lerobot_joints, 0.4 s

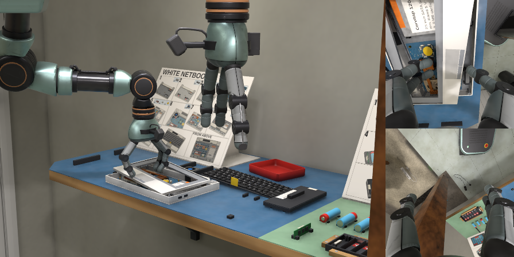R joints -32 121 128 -89 47 136, 364 -367 304, 0 0 -100, 0 100 0, 126, tips 0 -75 146, 12 74 147, -12 74 147. L joints -15 17 102 15 -85 26, 338 330 44, 2 3 -100, -92 -38 -3, 61, tips 0 40 139, 12 -39 140, -12 -39 140. Torso joints 941. Base. Camera 150 -1132 467, 21 96 -20, 98 -21 0
{"right_j1.pos": -31.8, "right_j2.pos": 120.6, "right_j3.pos": 127.9, "right_j4.pos": -88.6, "right_j5.pos": 47.0, "right_j6.pos": 136.1, "right_grip.pos": 100, "right_thumb_x.pos": 0.0, "right_thumb_y.pos": -74.9, "right_thumb_z.pos": 145.6, "right_index_x.pos": 11.5, "right_index_y.pos": 73.6, "right_index_z.pos": 146.7, "right_middle_x.pos": -11.5, "right_middle_y.pos": 73.6, "right_middle_z.pos": 146.7, "left_j1.pos": -14.9, "left_j2.pos": 17.3, "left_j3.pos": 101.8, "left_j4.pos": 14.9, "left_j5.pos": -85.5, "left_j6.pos": 26.1, "left_grip.pos": 49, "left_thumb_x.pos": 0.0, "left_thumb_y.pos": 39.7, "left_thumb_z.pos": 139.0, "left_index_x.pos": 11.5, "left_index_y.pos": -38.9, "left_index_z.pos": 139.9, "left_middle_x.pos": -11.5, "left_middle_y.pos": -38.9, "left_middle_z.pos": 140.1, "t1.pos": 941.3, "forward.pos": 0.0, "left.pos": 0.0, "turn_left.pos": 0.0}

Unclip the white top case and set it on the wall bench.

{"right_j1.pos": -31.8, "right_j2.pos": 120.5, "right_j3.pos": 127.9, "right_j4.pos": -88.6, "right_j5.pos": 47.1, "right_j6.pos": 136.1, "right_grip.pos": 100, "right_thumb_x.pos": 0.0, "right_thumb_y.pos": -74.9, "right_thumb_z.pos": 145.6, "right_index_x.pos": 11.5, "right_index_y.pos": 73.6, "right_index_z.pos": 146.8, "right_middle_x.pos": -11.5, "right_middle_y.pos": 73.6, "right_middle_z.pos": 146.8, "left_j1.pos": -14.4, "left_j2.pos": 16.4, "left_j3.pos": 97.8, "left_j4.pos": 14.1, "left_j5.pos": -82.2, "left_j6.pos": 24.9, "left_grip.pos": 49, "left_thumb_x.pos": 0.0, "left_thumb_y.pos": 39.8, "left_thumb_z.pos": 139.0, "left_index_x.pos": 11.5, "left_index_y.pos": -38.9, "left_index_z.pos": 140.0, "left_middle_x.pos": -11.5, "left_middle_y.pos": -38.8, "left_middle_z.pos": 140.2, "t1.pos": 941.3, "forward.pos": 0.0, "left.pos": -0.1, "turn_left.pos": 0.0}
